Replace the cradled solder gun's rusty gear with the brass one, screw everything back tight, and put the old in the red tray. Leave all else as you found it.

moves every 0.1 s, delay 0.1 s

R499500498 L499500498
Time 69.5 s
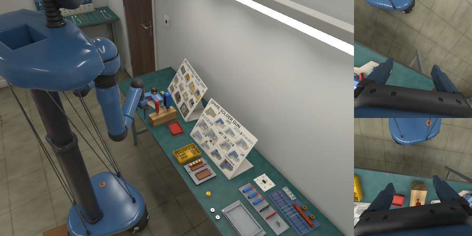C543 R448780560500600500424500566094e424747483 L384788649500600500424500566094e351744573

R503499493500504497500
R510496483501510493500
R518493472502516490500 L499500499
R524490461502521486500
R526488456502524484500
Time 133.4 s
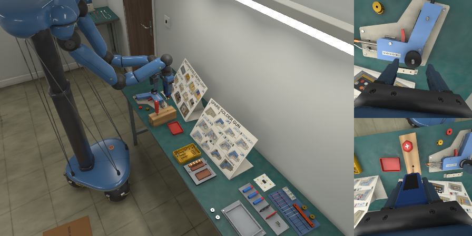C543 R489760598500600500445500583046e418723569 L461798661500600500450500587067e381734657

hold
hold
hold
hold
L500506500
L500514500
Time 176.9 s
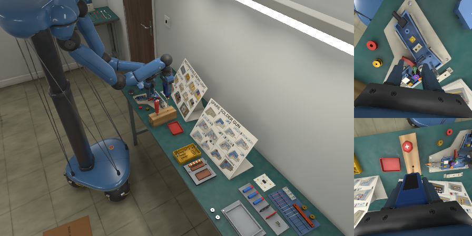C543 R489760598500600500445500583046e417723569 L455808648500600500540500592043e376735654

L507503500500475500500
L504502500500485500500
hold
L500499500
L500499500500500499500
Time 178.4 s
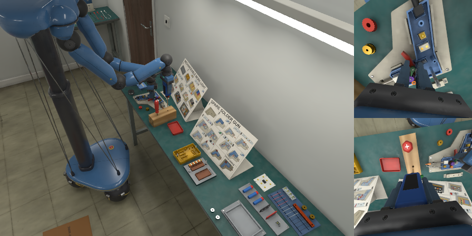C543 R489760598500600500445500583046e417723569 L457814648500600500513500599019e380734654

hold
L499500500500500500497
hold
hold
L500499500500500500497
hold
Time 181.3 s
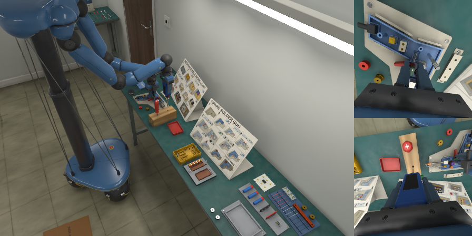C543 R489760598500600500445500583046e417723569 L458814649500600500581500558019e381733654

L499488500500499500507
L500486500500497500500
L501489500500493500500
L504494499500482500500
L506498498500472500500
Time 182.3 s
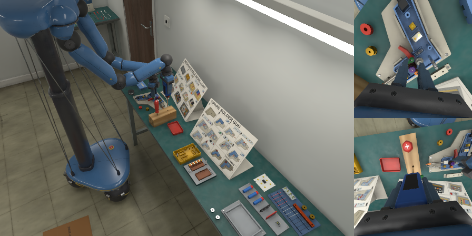C543 R489761598500600500445500583046e417723569 L462809648500600500528500596026e384732654

L506499498500467500500
L506499498500466500500
L506500498500467500500
L505500498500474500500
L504499499500483500500
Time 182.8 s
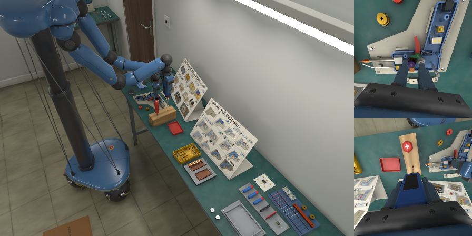C543 R489760598500600500445500583046e417723569 L465809647500600500465500594026e388731653

L501500499500491500500
hold
hold
hold
hold
L500505501
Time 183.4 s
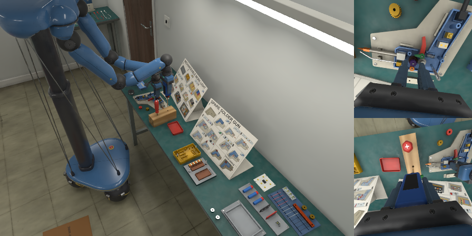C543 R489760598500600500445500583046e417723569 L467809647500600500450500587026e389730653

L499510501
L499510500
L500506500
L500505500
L500504500
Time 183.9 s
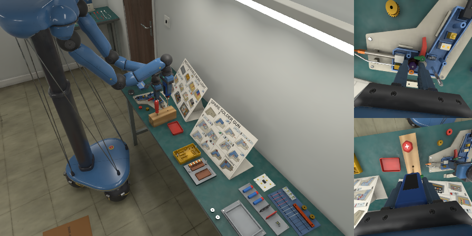C543 R489761598500600500445500583046e417723569 L466813647500600500450500587026e391730653

hold
L500500500
L499500500500500500494
hold
hold
L500500500500500499494
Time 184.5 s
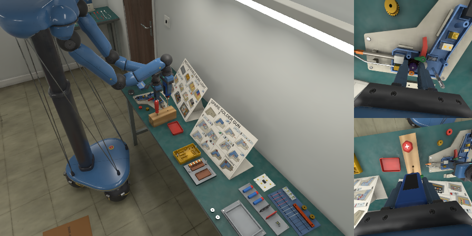C543 R489760598500600500445500583046e417723569 L466814647500600500450500587020e391729653

hold
L499500500500500500500
hold
L500498500500500500494
L500495500
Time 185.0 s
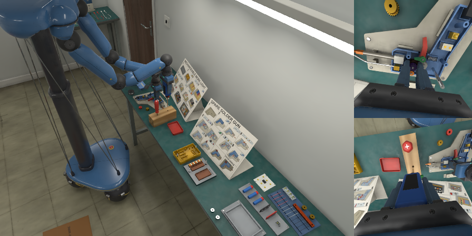C543 R489760598500600500445500583046e417723569 L466814647500600500450500587018e391729653

L500493500
L499493500
L499491500
L499491500
L500494500
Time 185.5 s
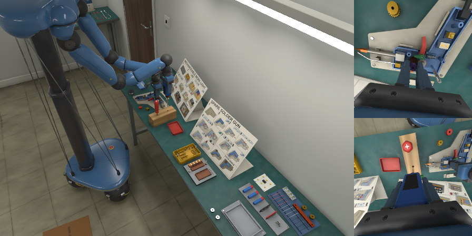C543 R489760598500600500445500583046e417723569 L467810647500600500450500587018e390730653

hold
hold
hold
hold
L495499493
L489499486
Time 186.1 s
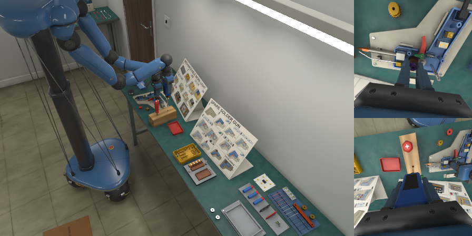C543 R489761598500600500445500583046e417723569 L466810647500600500450500587018e389730653

L484500480
L482500475
L481502475
L483504479
L490511487
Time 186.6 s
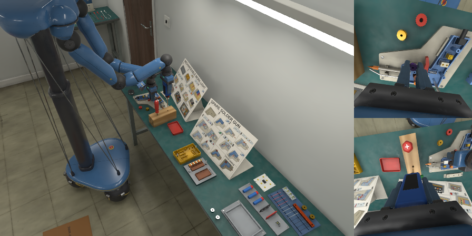C543 R489760598500600500445500583046e417723569 L458810635500600501450500587018e382733650

L496518494
L499517498
L499513500
L500509500
L500505500500500500510
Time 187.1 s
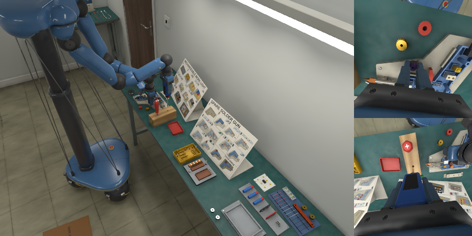C543 R489761598500600500445500583046e417723569 L456818632500600500450500587018e382733649

L500502500500500500508
hold
L499500500
hold
hold
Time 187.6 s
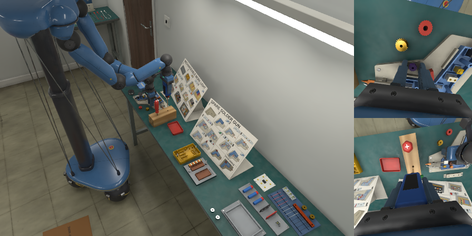C543 R489760598500600500445500583046e417723569 L456819632500600500450500587027e383733649

hold
hold
L499487500
L500476501500501499500
L504477504500503495500
L507482509501507489500
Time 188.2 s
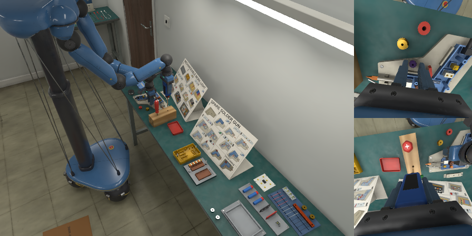C543 R489761598500600500445500583046e417723569 L456814632501600500451500587026e380733649

L512487515503512481500
L516492519506515475500
L519494521508516473500
L519494521509516473500
L517494519509514474500
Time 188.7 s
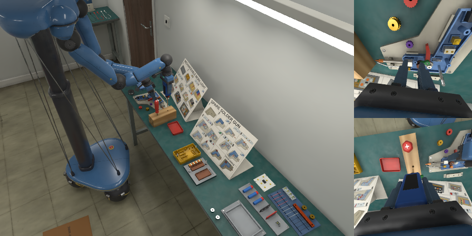C543 R489760598500600500445500583046e417723569 L463808641537593504473507596026e365737653

L514496516509512477500
L508503509506507486500
L502509503
L500507500
hold
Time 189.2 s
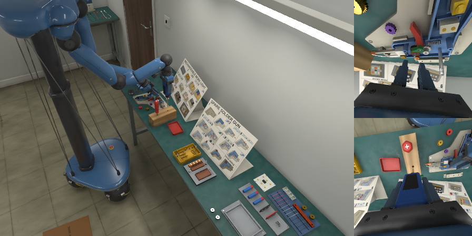C543 R489760598500600500445500583046e417723569 L469808647564577505492500600026e356738655

hold
hold
hold
L500505500
L500510500
L500509500
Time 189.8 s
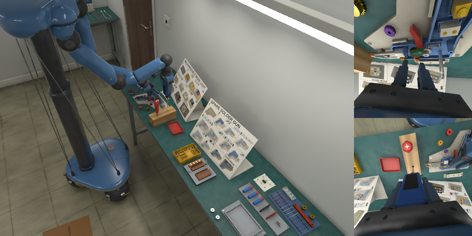C543 R489760598500600500445500583046e417723569 L469809647564576505491500600026e357738655

L500506500
L500505500
L499506500
hold
hold
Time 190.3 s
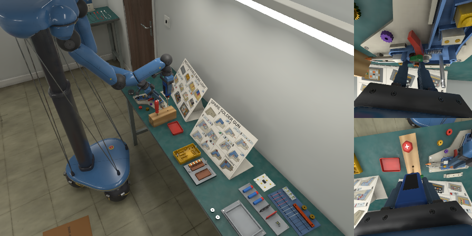C543 R489760598500600500445500583046e417723569 L470813647565576505491501600026e358738655

L499503500501500501493
hold
hold
L499500500500500500493
hold
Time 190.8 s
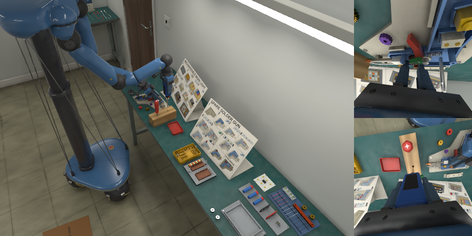C543 R489761598500600500445500583046e417723569 L469814647564577506491500600022e359738655

L500500500500500500493
L500499500500500500504
hold
L499499500
hold
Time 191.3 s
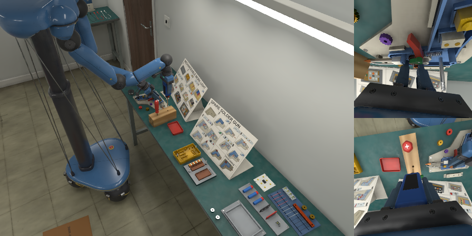C543 R489761598500600500445500583046e417723569 L469814647564577506491500600021e359738655

L499497499
L499495499
L499494500
L499494500
L499494500
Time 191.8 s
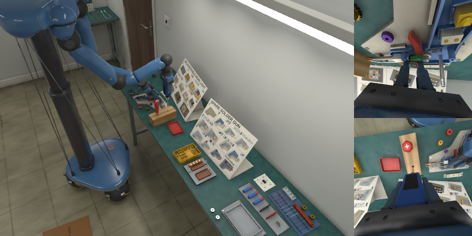C543 R489761598500600500445500583046e417723569 L469812647564576506491500600021e358738655

L499494500
L500493500
L500493500
L500492500
L500490500
